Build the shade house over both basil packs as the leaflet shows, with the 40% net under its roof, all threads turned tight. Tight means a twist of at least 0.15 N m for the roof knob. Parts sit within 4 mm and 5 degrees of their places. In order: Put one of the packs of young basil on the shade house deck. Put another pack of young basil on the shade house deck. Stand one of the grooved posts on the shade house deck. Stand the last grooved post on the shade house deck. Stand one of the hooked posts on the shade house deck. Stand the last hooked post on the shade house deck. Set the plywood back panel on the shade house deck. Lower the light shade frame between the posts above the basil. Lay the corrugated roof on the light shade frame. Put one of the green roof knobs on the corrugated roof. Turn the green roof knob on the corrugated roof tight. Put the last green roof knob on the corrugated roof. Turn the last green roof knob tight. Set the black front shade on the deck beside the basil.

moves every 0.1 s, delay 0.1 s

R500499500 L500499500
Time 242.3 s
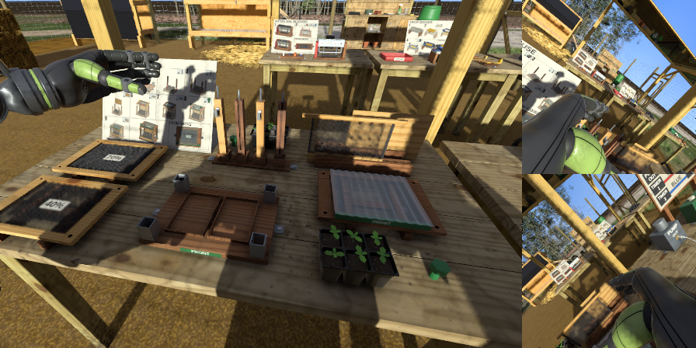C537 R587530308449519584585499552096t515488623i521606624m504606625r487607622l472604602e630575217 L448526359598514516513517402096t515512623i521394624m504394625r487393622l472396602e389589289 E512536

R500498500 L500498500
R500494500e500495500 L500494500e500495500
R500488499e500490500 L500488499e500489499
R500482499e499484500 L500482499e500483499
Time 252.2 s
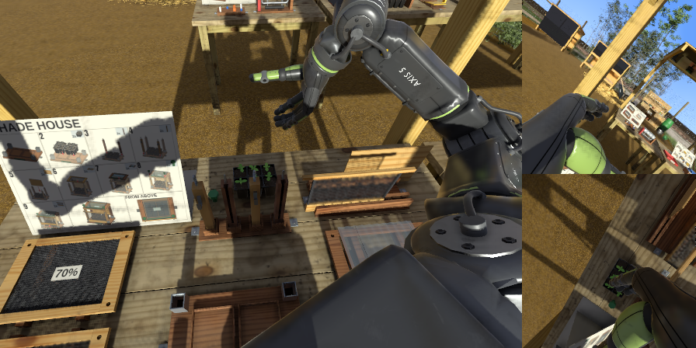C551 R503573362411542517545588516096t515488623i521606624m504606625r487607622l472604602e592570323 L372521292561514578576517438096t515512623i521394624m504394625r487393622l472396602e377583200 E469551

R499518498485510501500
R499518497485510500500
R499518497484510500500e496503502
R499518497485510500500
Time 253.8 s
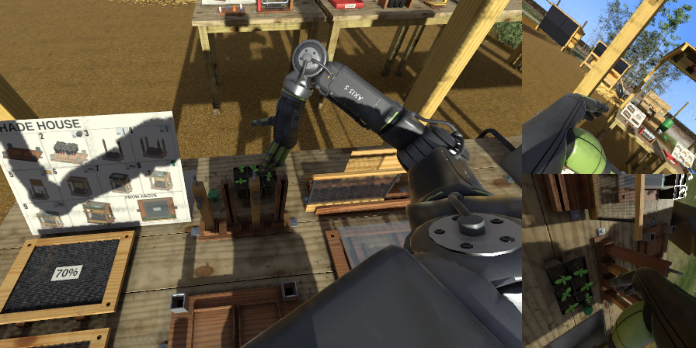C551 R499605360429568516529550418096t515488623i521606624m504606625r487607622l472604602e578581327 L372521292561514578576517438096t515512623i521394624m504394625r487393622l472396602e377583200 E469551

R498514500484508495500e490498506
R498514500484508495500e491494507
R499513500484507495500
R498514499484506495500
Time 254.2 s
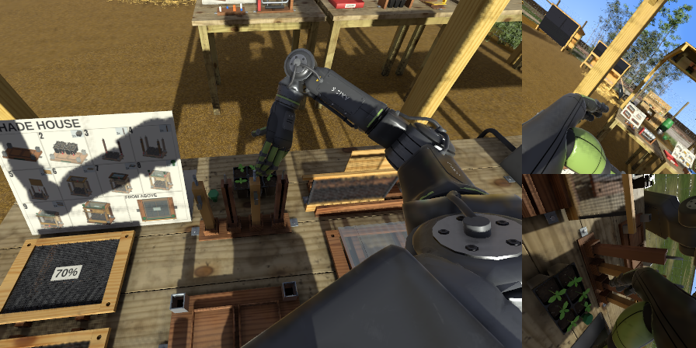C551 R498612360435576507521526406096t515488623i521606624m504606625r487607622l472604602e573581330 L372521292561514578576517438096t515512623i521394624m504394625r487393622l472396602e377583200 E469551

R498515500484505495500e483499507
R499514500484504495500e483496507
R500511501487504495500e484496507
R499508500491502496500e487497505
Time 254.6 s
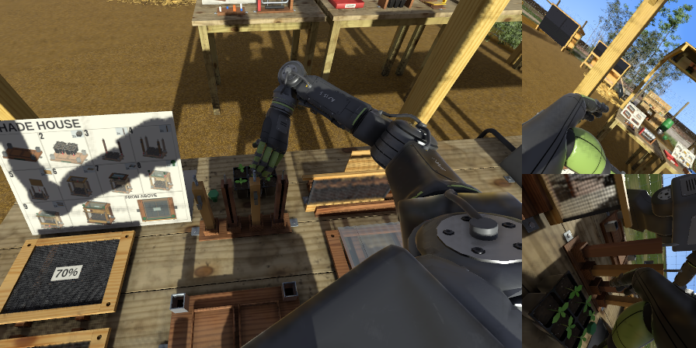C551 R498619360441580491515500401096t515488623i521606624m504606625r487607622l472604602e566581332 L372521292561514578576517438096t515512623i521394624m504394625r487393622l472396602e377583200 E469551

R500504499496501498500e493498503
hold
hold
R501499499500500500500 L501499499
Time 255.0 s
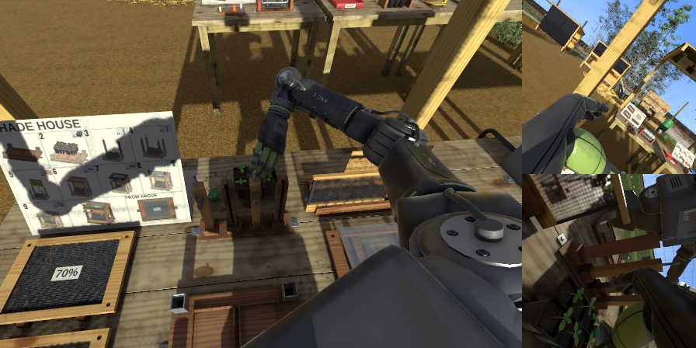C551 R497621359444582486512491401096t515488623i521606624m504606625r487607622l472604602e563580333 L372521292561514578576517438096t515512623i521394624m504394625r487393622l472396602e377583200 E469551

R500503500
R495513501
R492523501
R493527500500501501500
